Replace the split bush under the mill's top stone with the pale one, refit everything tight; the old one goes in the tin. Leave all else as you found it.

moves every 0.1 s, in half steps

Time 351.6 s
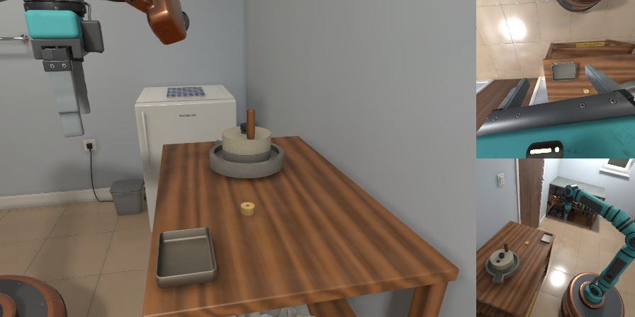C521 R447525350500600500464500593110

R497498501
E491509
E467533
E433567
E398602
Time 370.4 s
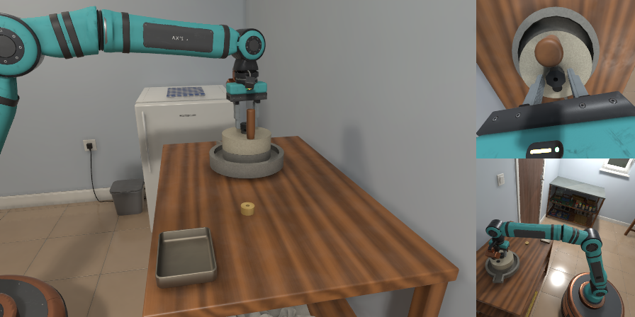C521 R504564480500600500403500477045

R498496500500626500500
R498498500500626498500
R498498498500626498500
R497498499502626499500
R499496498502626499500
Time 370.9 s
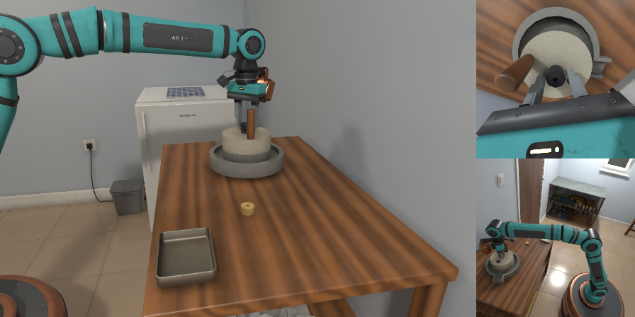C521 R504564480500600500427500568045

R499498499500626500500
R498498499500626500500
R498498499500626500500
R498496500500626500500
R498496500500626500500
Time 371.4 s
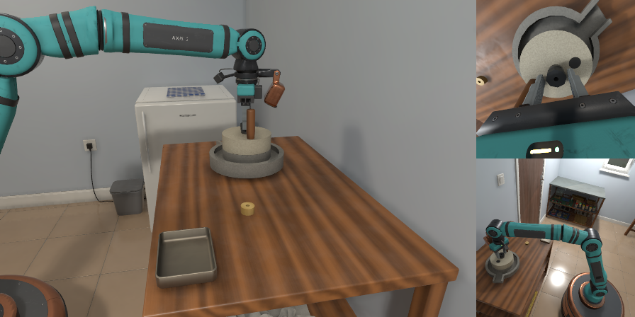C521 R504564480500600500516500599045

R498498500500626500500
R497498499500626500500
R499496498500626500500
R499496499500626500500
R498498499500626500500
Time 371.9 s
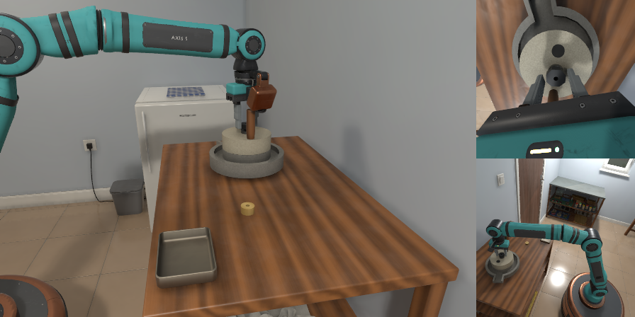C521 R504563480500600501591500541045

R498498499500626500500
R498498500500626500500
R500496500500620500500
R498498498500584500500
R499498498
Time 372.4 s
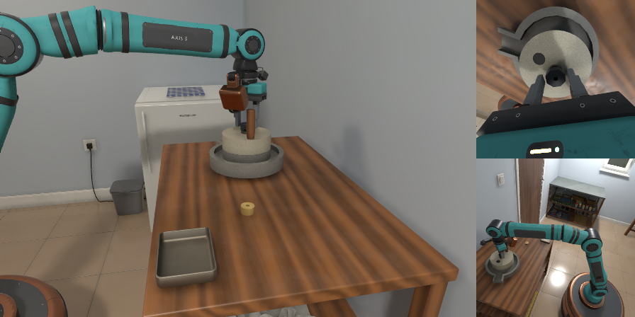C521 R504563480501600500591499458045

hold
R499496498500500500460
R497496499500500500460
R497496499500500500461
hold
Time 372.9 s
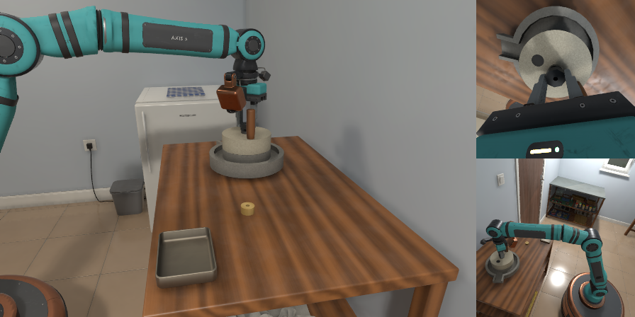C521 R504564480500600500586500449034

R499496498500492500500
R499496498500456500500
R499496498500414500500
R497496499500384500500
R497496499500376500500
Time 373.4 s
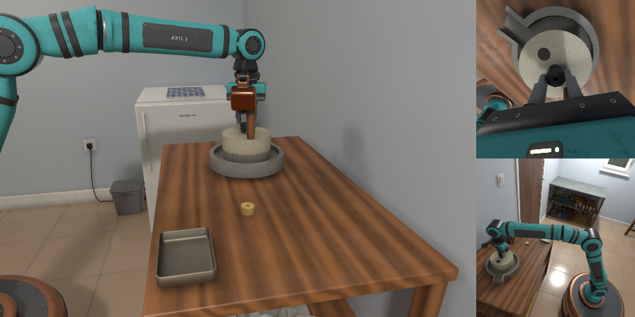C521 R504564480500600500600500498034

R498496500498374500500
R498496500498374500500
R498496499498374499500
R498496499500374500500
R497496498500374500500
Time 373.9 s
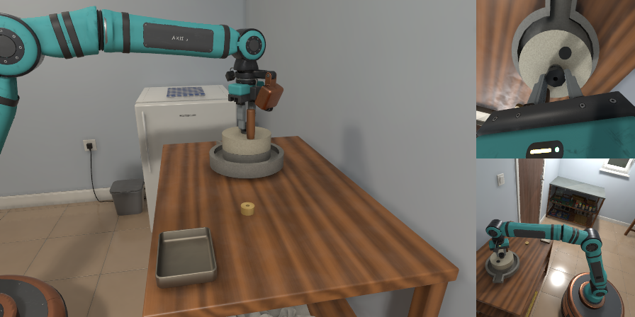C521 R504564480500600500557500582034

R496496498499372498500
R497496499499374498500
R497496499500374500500
R496496498500374500500
R496496498500374500500
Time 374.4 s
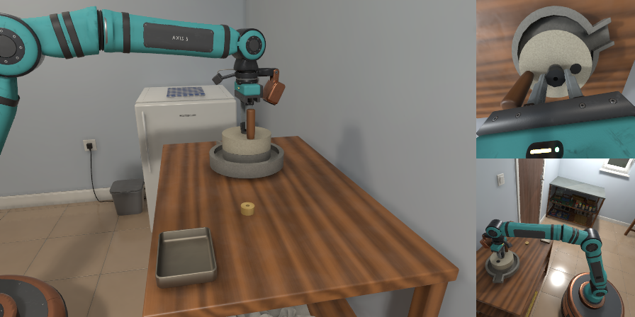C521 R504564480500600500463500593034

R497496497500374500500
R496496498500374500500
R497496498500372500500
R497496497500374500500
R496496497500374500500
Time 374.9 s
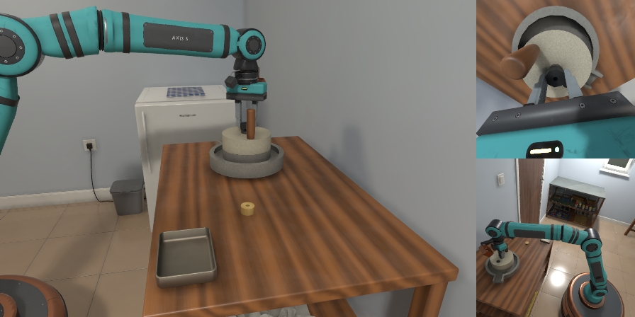C521 R504563480500600500402500521034

R497496497500374500500
R498496496500374500500
R498496498500374500500
R499496498500374500500
R499496497500374500500
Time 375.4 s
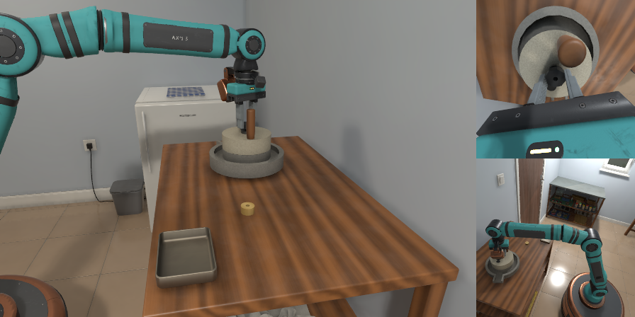C521 R504563480500600500422500438034

R500496497500374500500
R497496497500374500500
R499496498500374500500
R499496498500380500500
R500496498500416500500
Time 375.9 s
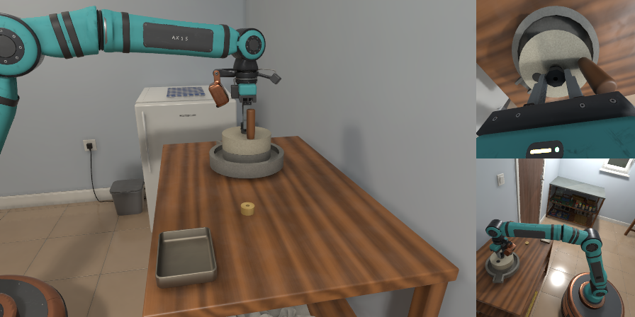C521 R504563480500600500515500401034

hold
hold
hold
hold
R499496498500500500511
hold
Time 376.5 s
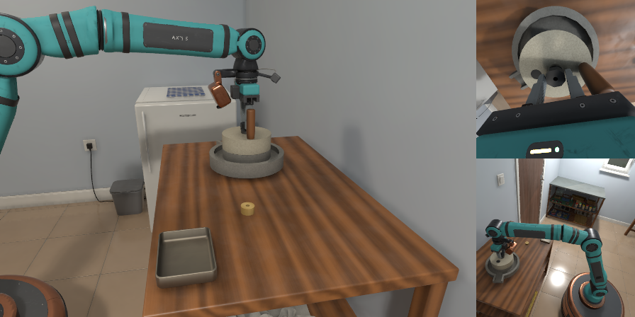C521 R504563480500600500525500403045

hold
R498498499
R498498499501524498500
R498498499501566498500
R498498500500604500500
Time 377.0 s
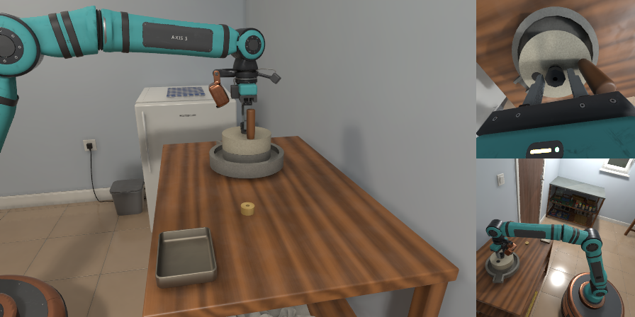C521 R504563480500600500503500400045

R498496500500622500500
R500498498500626500500
R499496498500626500500
R499498498502626499500
R499498498502626499500
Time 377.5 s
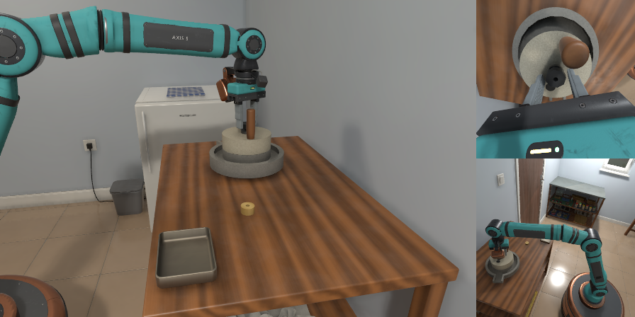C521 R504563480500600500419500442045

R497498500501626498500
R497496498500626500500
R498496499500626500500
R498498498500626500500
R498498498502626498500
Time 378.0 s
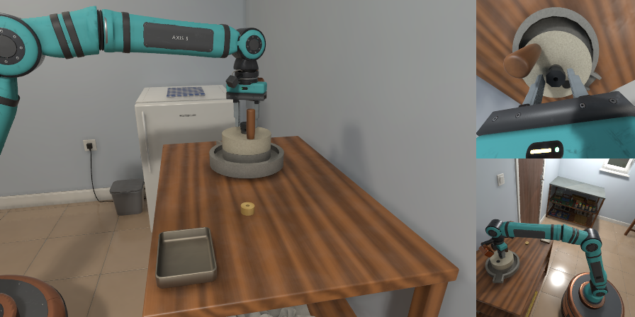C521 R504563480500600500406500535045

R498498499501626498500
R497496499500626500500
R500496500500626500500
R500498500500626500500
R498498499501626498500
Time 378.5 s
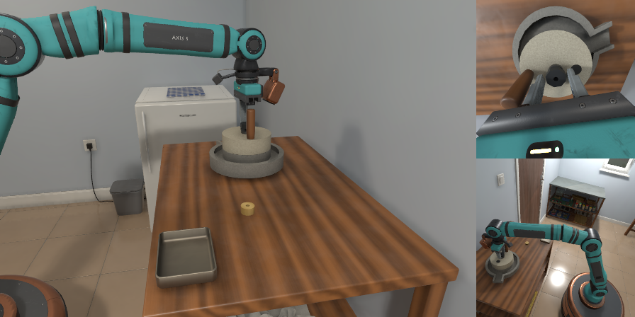C521 R504563480500600500477500597045

R496496499500626500500
R498496500500626500500
R498498500500626500500
R499498498500626500500
R497498499500626500500
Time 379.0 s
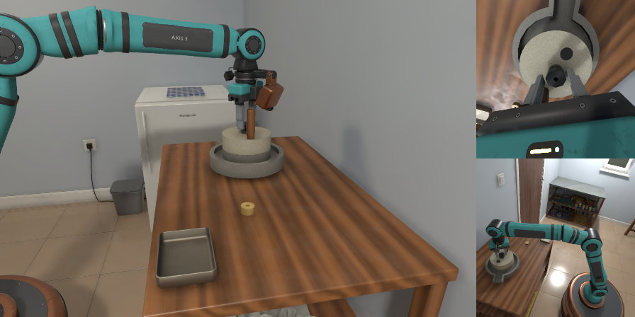C521 R504563480500600500568500573045

R499496498500626500500
R498498499500626500500
R498496499500626500500
R498498499500626500500
R498498500500626500500
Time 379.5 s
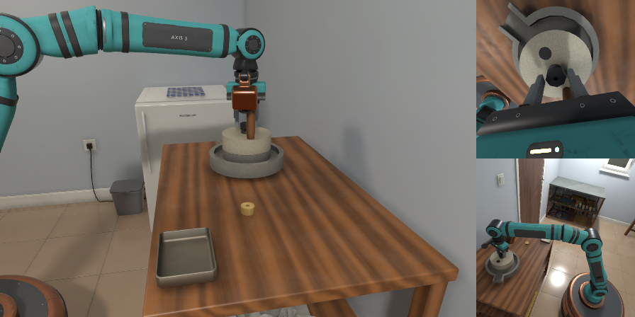C521 R504563480500600500599500484045

R498498498500604500500
R499496498500562500500
hold
hold
R497498499500498500460
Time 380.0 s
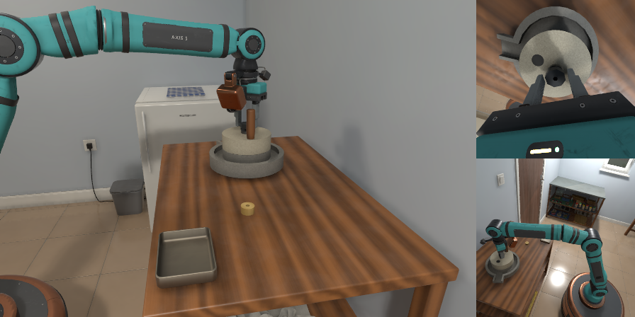C521 R504563480500600500586500449045

R497498499500498500460
R497498499500500500463
hold
R499498498500476500500
R499498498500434500500
R499498498500396500500
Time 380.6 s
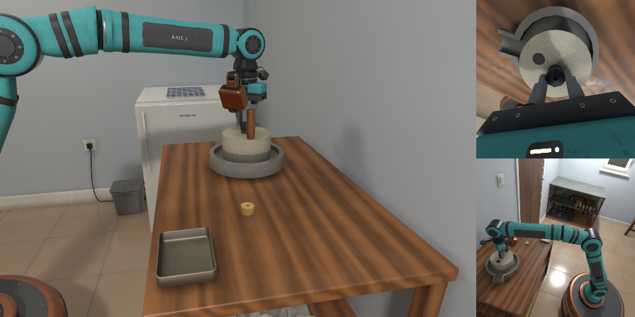C521 R504563480500600500593500462034

R497498499500378500500
R498498498500374500500
R498498500500374500500
R498498500500374500500
R498498499500374500500
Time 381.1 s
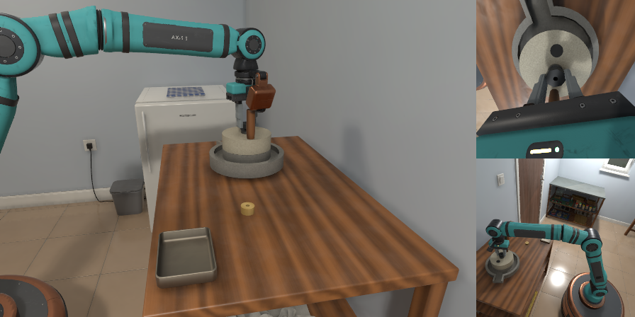C521 R504563480500600500584500554034

R498498499500374500500
R497498497500374500500
R496498498500374500500
R497498499500374500500
R498498498498374500500
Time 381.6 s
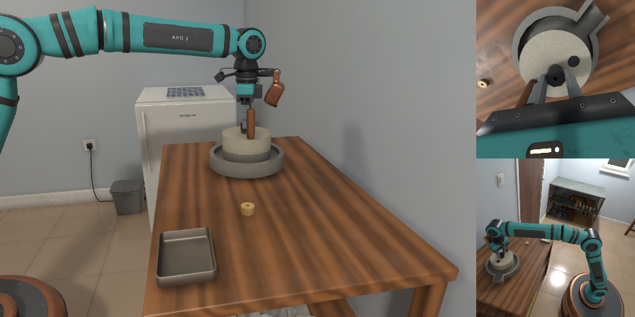C521 R504563480500600500502500600034

R496498498498374500500
R496498497500374500500
R497498497498374499500
R497498498498374499500
R497498497500374500500
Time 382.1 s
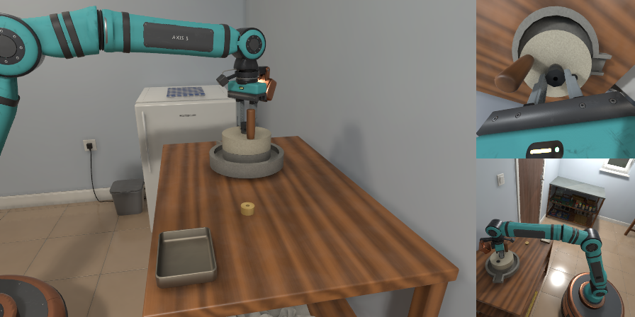C521 R504563480500600500418500557034

R498498497499374498500
R497498497499374498500
R497498497500372500500
R498498498500372500500
R498498498500374500500
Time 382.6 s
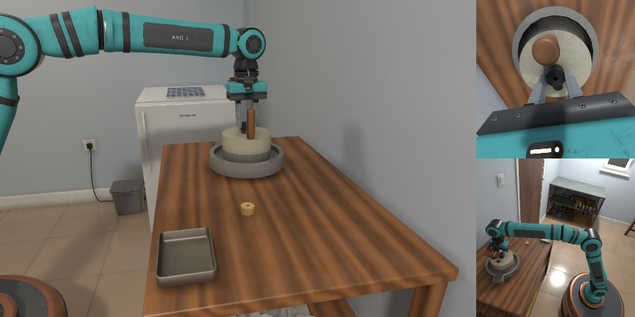C521 R504563480500600500407500463034

R499498497500374500500
R499498497500374500500
R500498497500374500500
R499498498500374500500
R499498498500374500500
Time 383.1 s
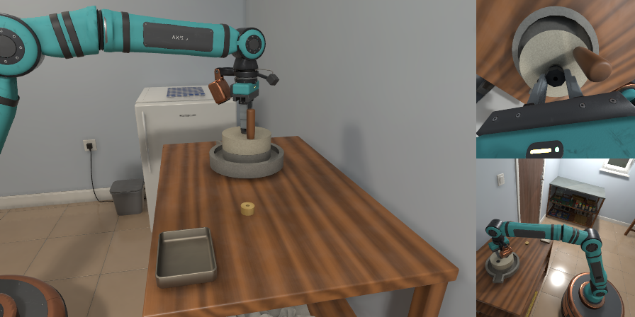C521 R504563480500600500479500402034

R500498498500396500500
R498498498500438500500
hold
hold
hold
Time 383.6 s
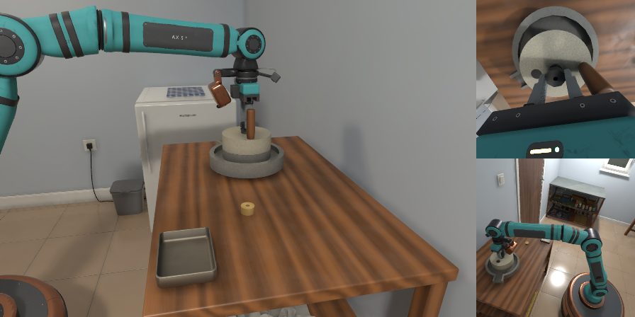C521 R504563480500600500525500403034

R499498498500500500511
hold
hold
hold
R498496499500508500500
R498496499501544498500
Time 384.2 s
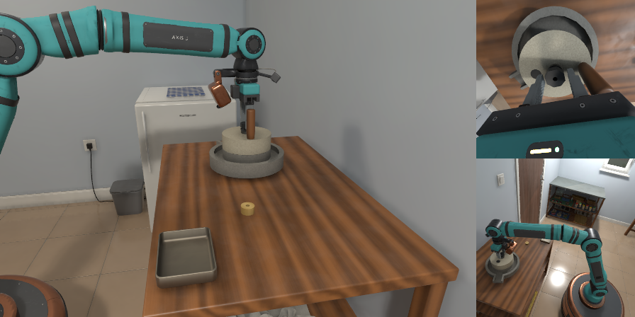C521 R504563480500600500525500403045

R498496500500586498500
R498498500500616500500
R498498498500626500500
R500498498500626500500
R499496498502626499500
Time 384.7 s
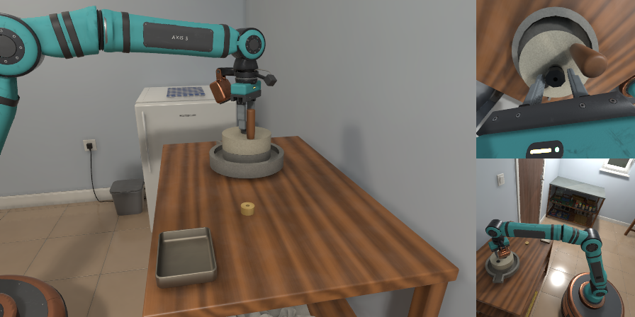C521 R504563480500600499456499410045

R499496498502626499500
R499498499501626499500
R498498499500626500500
R498498499500626500500
R498496500500626500500
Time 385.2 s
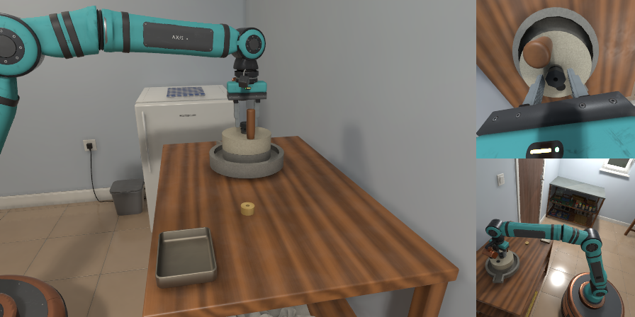C521 R504563480500600500400500497045

R498498500500626498500
R498496498502626498500
R497498499502626499500
R499496498500626500500
R499498499500626500500
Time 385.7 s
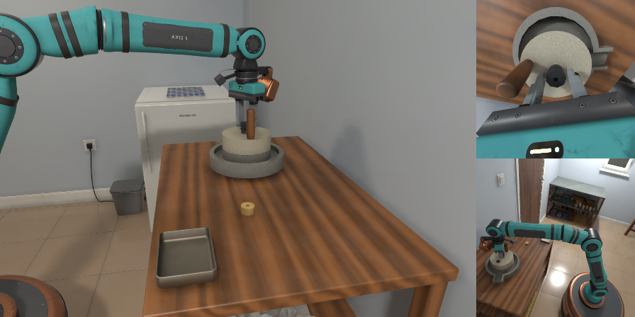C521 R504563480500600500442500581045

R498498499500626500500
R496498498501626498500
R498496500500626500500
R498496500500620500500
R500496500500582500500
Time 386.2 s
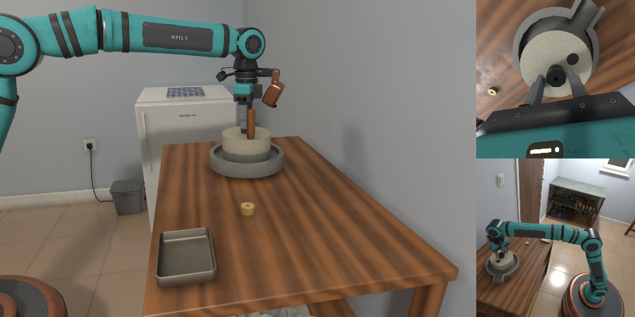C521 R504563480500600500526500597045

R497498499500540500500
hold
R497498499500502500460
R499496498500500500460
R499496498500500500465
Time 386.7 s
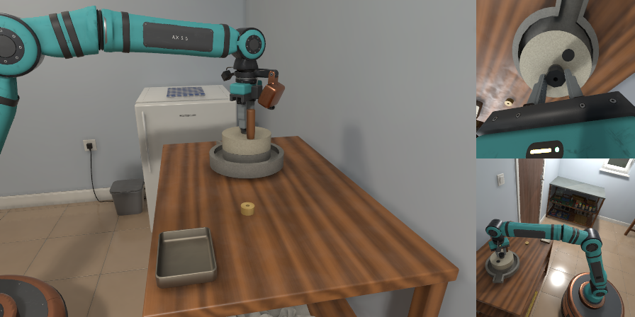C521 R504563480500600500551500586034

hold
R499496498500492500500
R499496498500458500500
R499496498499418498500
R499496498499388498500
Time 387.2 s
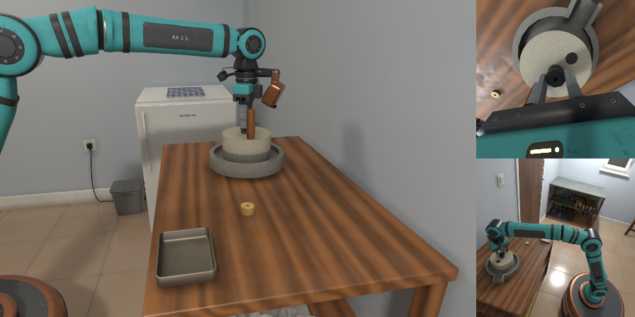C521 R504563480500600500522500597034

R497496499500380500500
R498496498500378500500
R498496498500378500500
R499496498500378500500
R499494497500380500500
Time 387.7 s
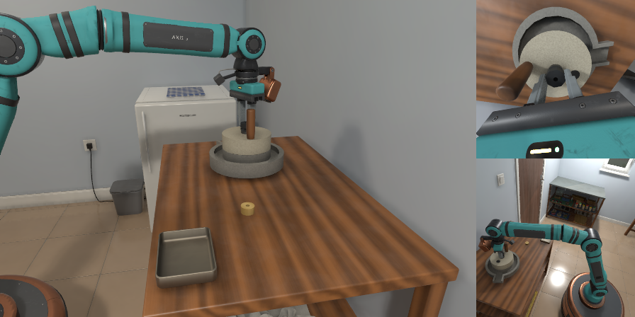C521 R504563480500600500434500575034

R498494499500380500500
R499494499500380500500
R499494498500378500500
R497494499500378500500
R498494498500378500500
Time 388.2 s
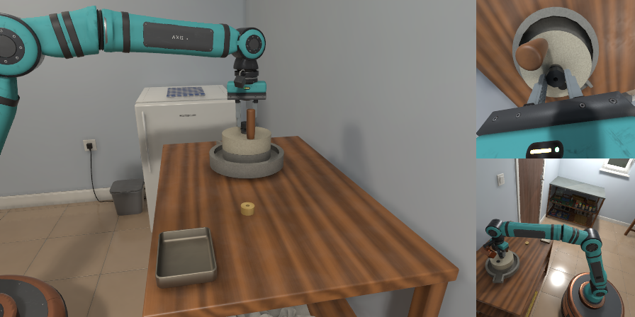C521 R504563480500600500400500500034

R498494498500378500500
R498494498500378500500
R498494499500380500500
R498494499500380500500
R499492499500380500500
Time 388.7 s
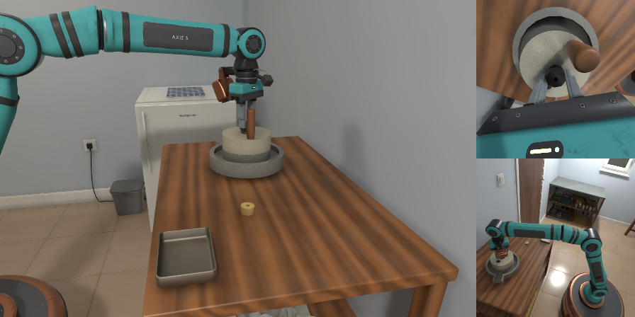C521 R504563480500600500449500414034

R499492498500378500500
R497492499500386500500
R498492499500420500500
R498492498500460500500
R498496498
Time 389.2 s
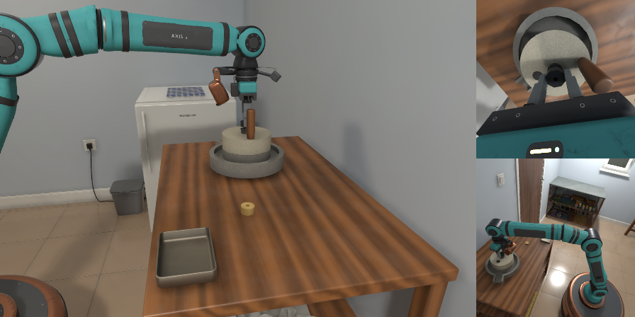C521 R504562480500600500510500401034

hold
hold
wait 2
R498482500
R494466499500502500500
R480448498500506500500
